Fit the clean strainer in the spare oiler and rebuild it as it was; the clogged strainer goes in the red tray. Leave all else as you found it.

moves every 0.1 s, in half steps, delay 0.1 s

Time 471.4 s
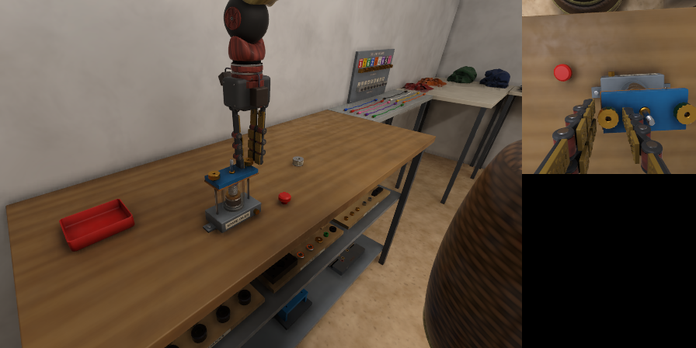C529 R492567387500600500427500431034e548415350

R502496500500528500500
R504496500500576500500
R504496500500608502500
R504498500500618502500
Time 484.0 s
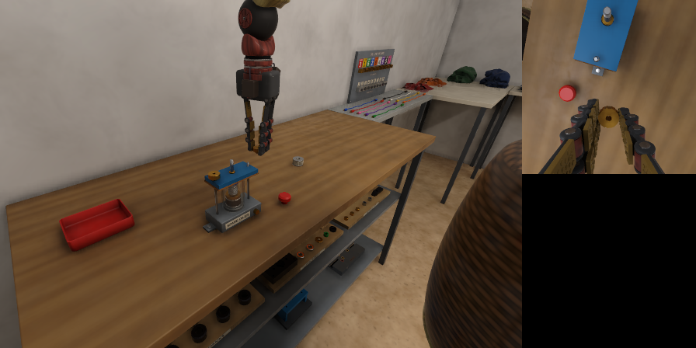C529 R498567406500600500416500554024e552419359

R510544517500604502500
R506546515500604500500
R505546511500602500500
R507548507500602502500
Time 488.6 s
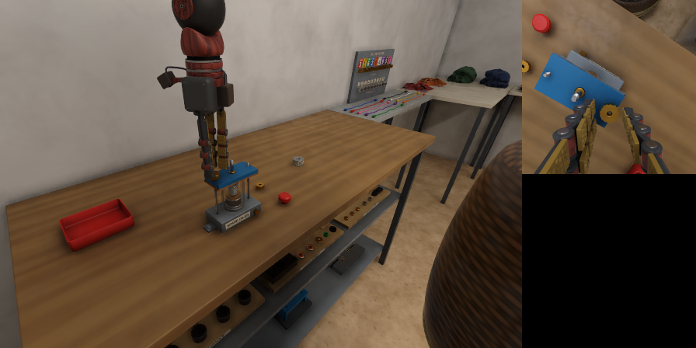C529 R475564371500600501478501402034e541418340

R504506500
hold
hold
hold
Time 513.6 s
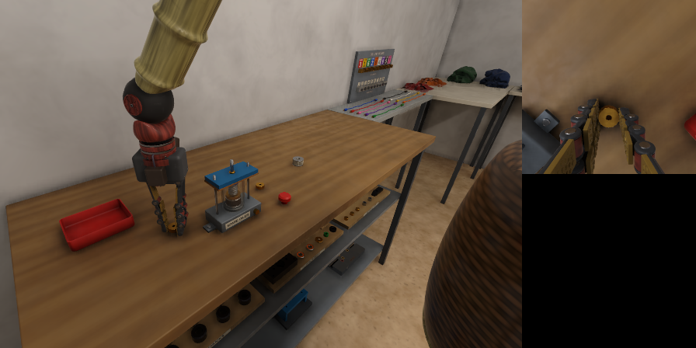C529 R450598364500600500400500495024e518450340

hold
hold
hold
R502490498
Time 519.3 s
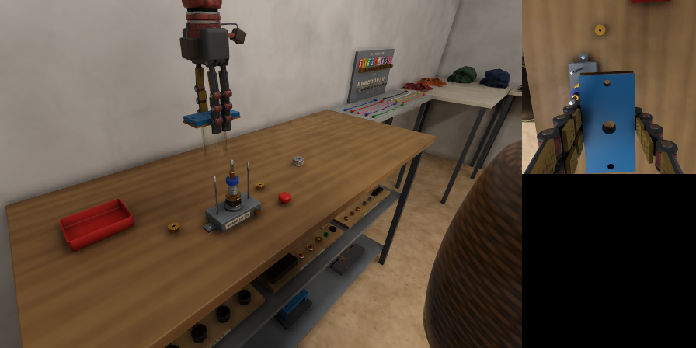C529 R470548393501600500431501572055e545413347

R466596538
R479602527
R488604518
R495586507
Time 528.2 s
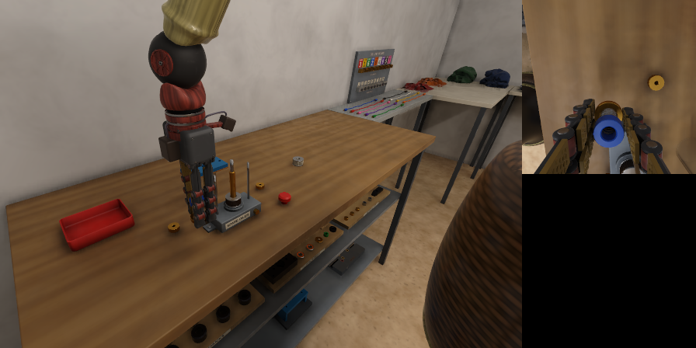C529 R469583354501600500431500573034e530427334

R504560498
R504548500
R502532500
R502520500
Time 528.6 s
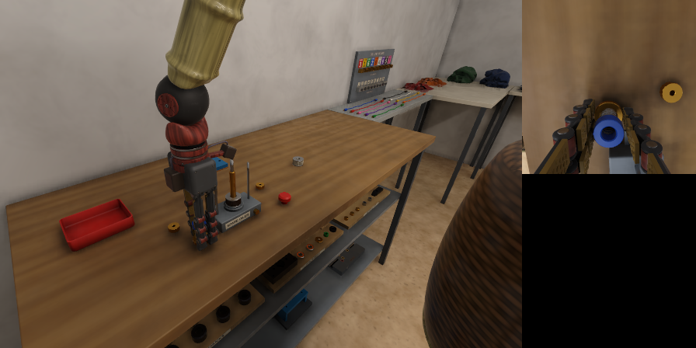C529 R469597354500600500431500573034e525438336

R502508500
hold
hold
R504498498500500500512
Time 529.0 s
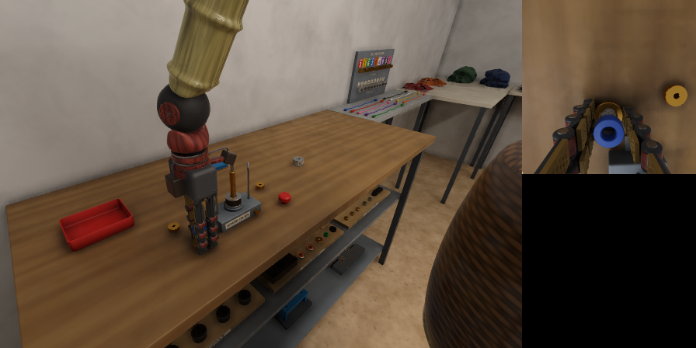C529 R468599354500600500431500573034e523440336

hold
hold
hold
R502496500
hold
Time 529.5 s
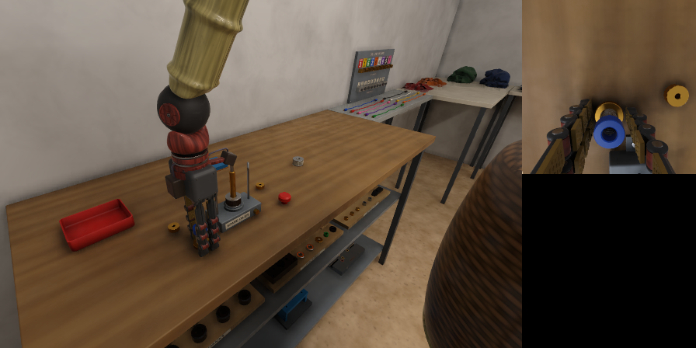C529 R469599354500600500431500573046e523440336

R502480500
R502456500
R502428500
R506406497
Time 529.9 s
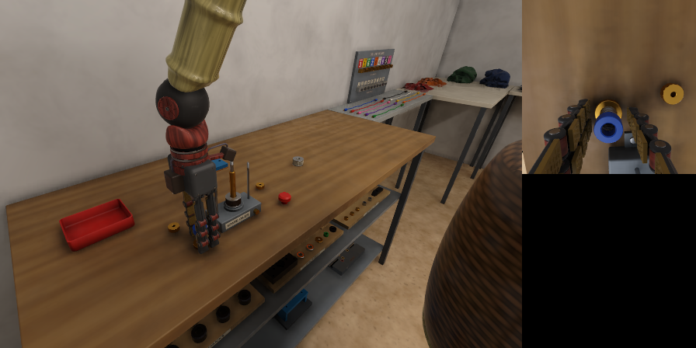C529 R468595354500600500431500573046e525437336

R507390505500500500507
R512384515
R524396535
R537418558
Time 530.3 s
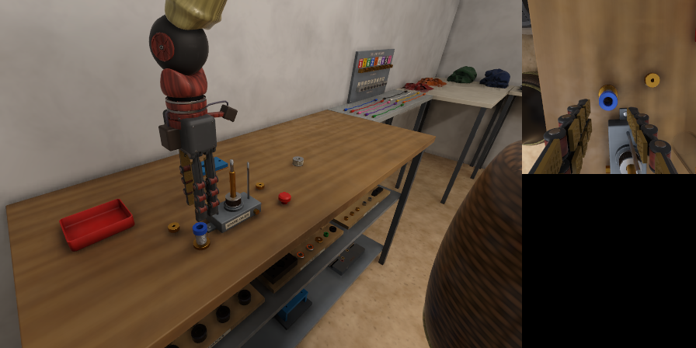C529 R469573355499600500431499572046e534422334

R547454577
R555490588
R550524579
R537548556
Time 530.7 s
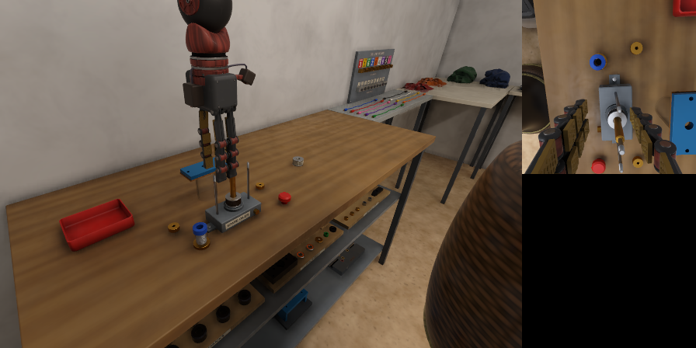C529 R478563371499600500431500572053e543414340

R522564532
R509574511
R504574500
R502562498
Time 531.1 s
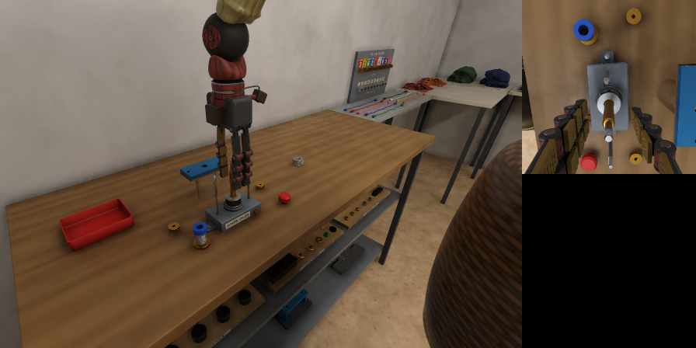C529 R483576379500600499431501573053e540423348

R502544500
R504528500
R504514500
hold
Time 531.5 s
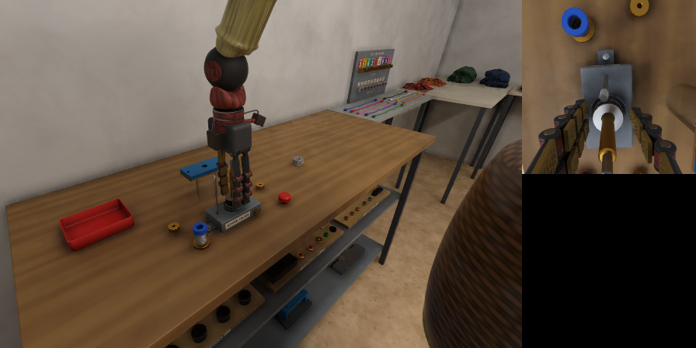C529 R483587379500600500431500572053e536431350

hold
hold
R504496500
R504496500500500502480
hold
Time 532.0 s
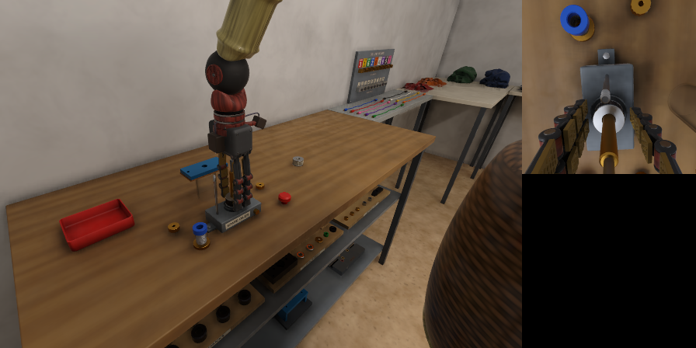C529 R483588379500600500431500572053e535431350

R504496500500500500500
hold
hold
hold
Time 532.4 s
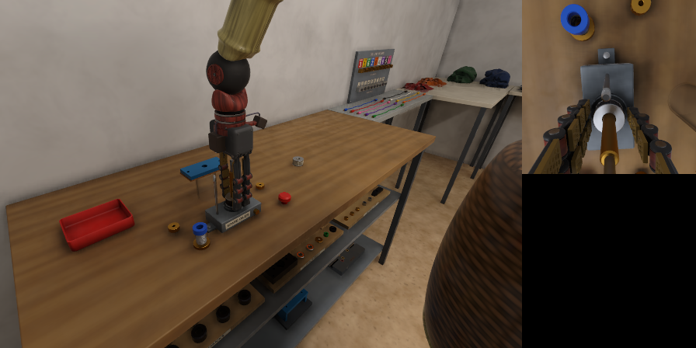C529 R484588379500600500431500573043e536431350

hold
hold
R504494498
R504478498
R504460498
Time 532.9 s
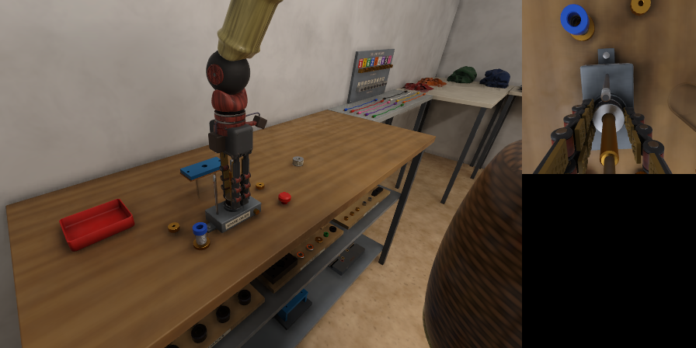C529 R484588379500600500431500573036e536431350

R504444498
R504436498
R504434498
R504436498
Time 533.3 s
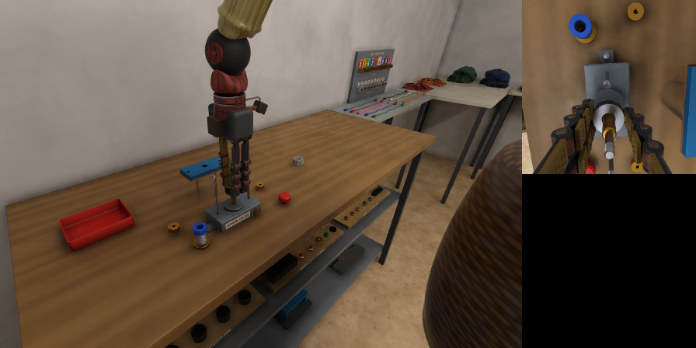C529 R483578379499600500431499573036e540423348

R504436498
R504434498
R504436498
R500440500
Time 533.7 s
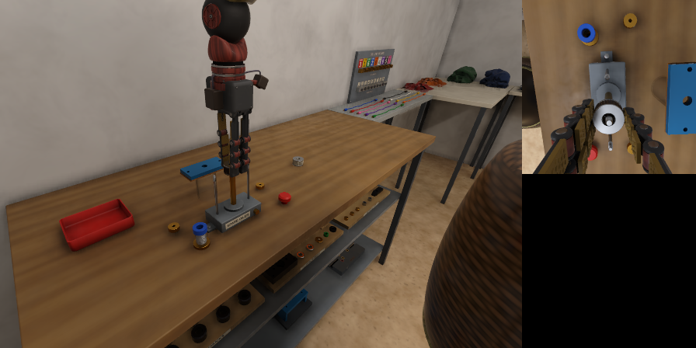C529 R484565379500600500431500572036e545415345

R488454497500502500500
R469470494500508500500
R440492489500524500500
R414508484500538500500
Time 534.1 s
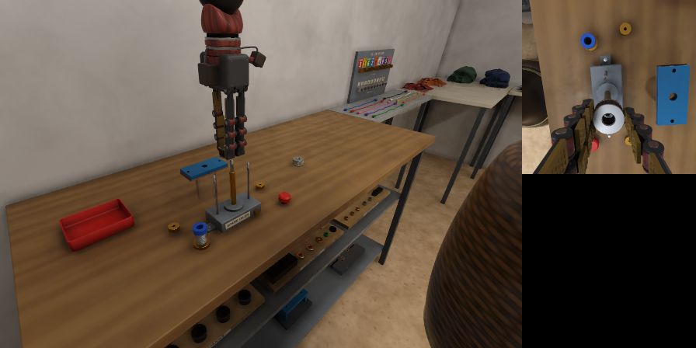C529 R480555378500600500433500574036e547411342

R399522480500546500500
R397528480500550502500
R399532480500552504500
R401534480500554504500
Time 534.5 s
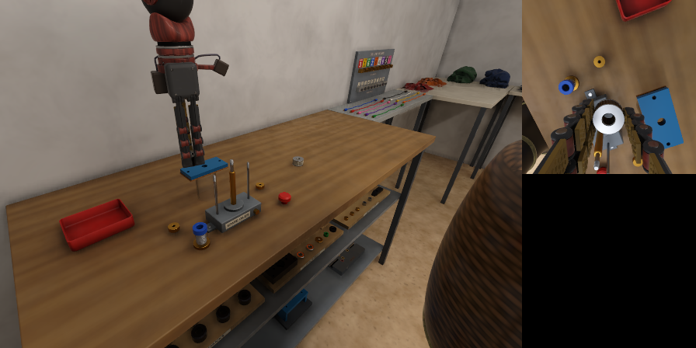C529 R459560375501600500461500592036e534423342

R403538479500554504500
R401540482500552504500
R401544482500552504500
R401544482500552504500
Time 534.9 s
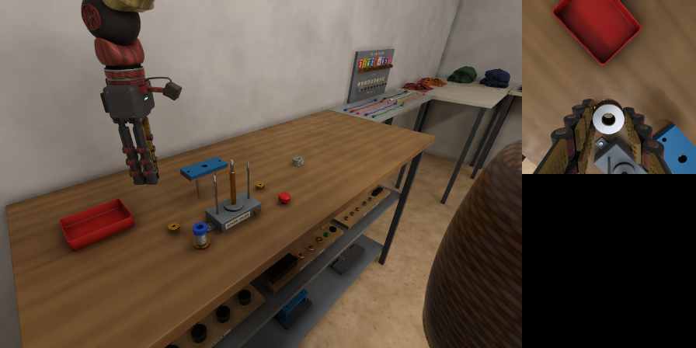C529 R437569371501600500500500600036e520440340

R407544483500550504500
R415542484500546504500
R432538486501534506500
R448532490501520508500
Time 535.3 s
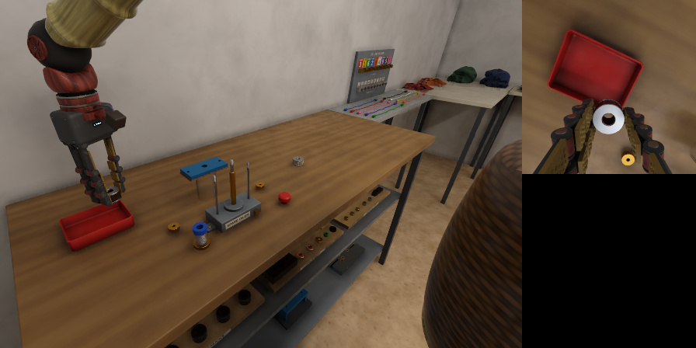C529 R416580367501600500537500593036e508466338

R471522493501510508500
R494514497
R504504500
hold
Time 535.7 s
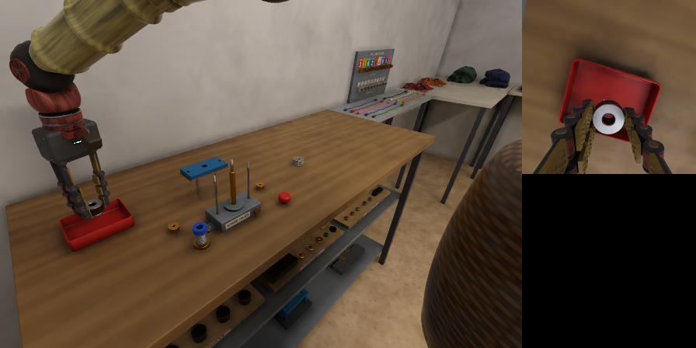C529 R408586365498600501546500589036e506479337

hold
hold
R508510499
R512524499500500498500
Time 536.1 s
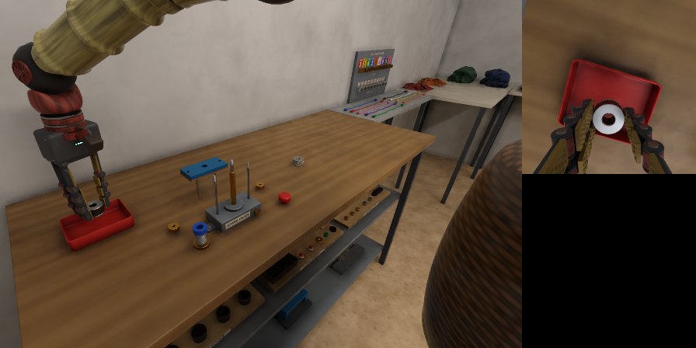C529 R408587365497600501546501589036e506479337

R512536499500500500500
R508536499
R508528497502500504500
R506514497e504554498
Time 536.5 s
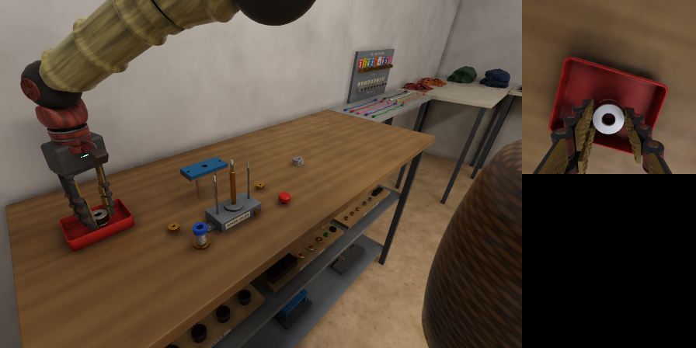C529 R409596366498600501546500589036e505486338

R506500497e504552498
Re500542500
hold
hold
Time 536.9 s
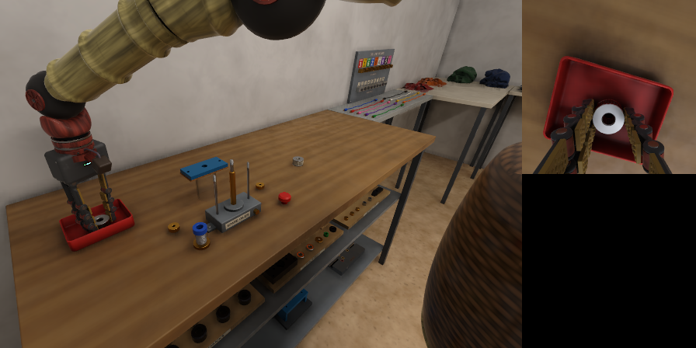C529 R408597365496600502546500589036e506488337

R506496497500500500510
hold
hold
hold
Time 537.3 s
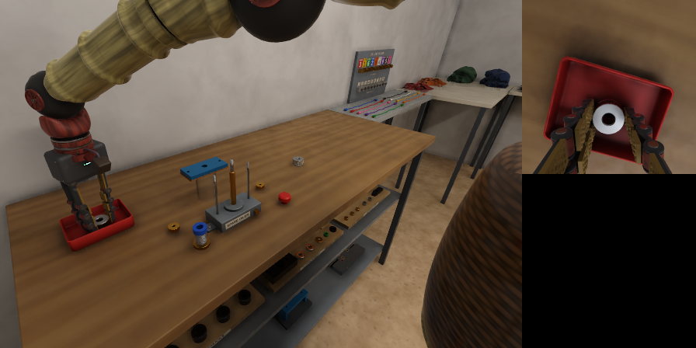C529 R408597365497600502546500589036e506489337

R508496499
hold
R508492499
R508484497
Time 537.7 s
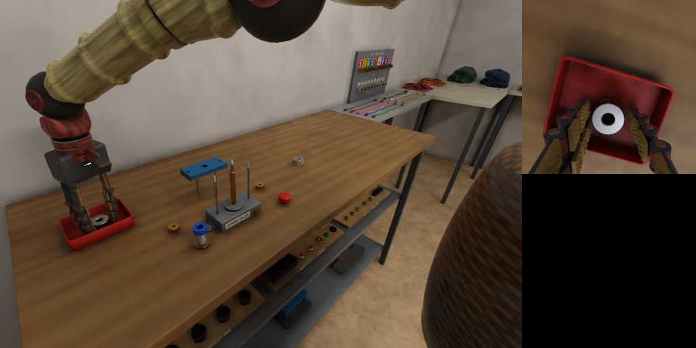C529 R408597365497600502546500589046e506489337

R506474497
R506460497498500498500
R510450499498500496507
R519432506500498496500
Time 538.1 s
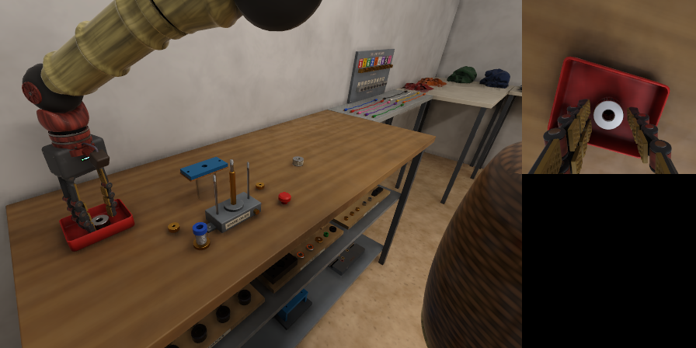C529 R408593365497600501546500589046e506486337

R532418516500496496500
R552414532500492498500
R576428545500490498500
R587444556500488500500
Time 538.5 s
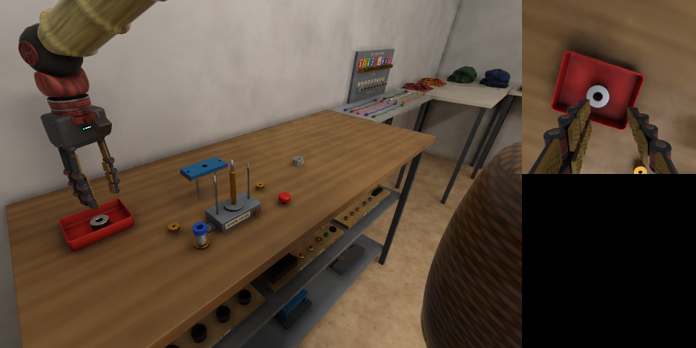C529 R414578369499600501543500590047e509468339

R592458560500486500500
R594472563500486498500
R592478564500488498500
R594484563500488498500
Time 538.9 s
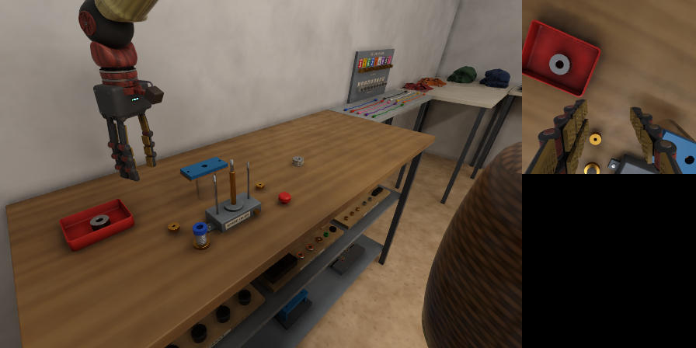C529 R433569382499600500533500594053e520448346

R596486563500486498500
R596490563500486498500
R594494563502486498500
R596500563502486498500
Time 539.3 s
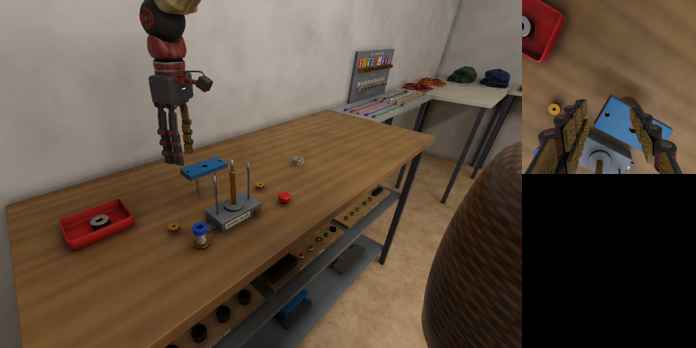C529 R453567396499600500524500597053e531438353

R594502563500488498500
R594502563500488500500
R594504563502486500500
R594508563502486498500
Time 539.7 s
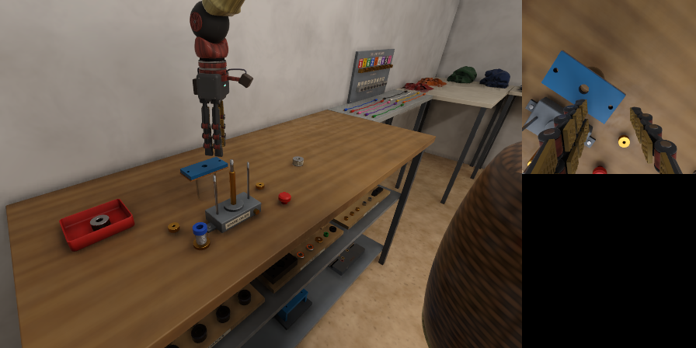C529 R473568411499600500514500599053e541433360

R594510563500488498500
R594514563500488498500
R594516563502486500500
R594518563502486500500
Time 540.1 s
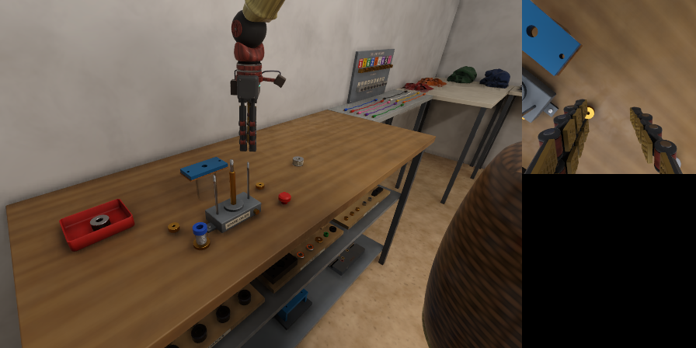C529 R493571425500600500504500600053e551431369

R592520562502488500500
R592524562502488498500
R590528560502486498500
R587536558500488500500
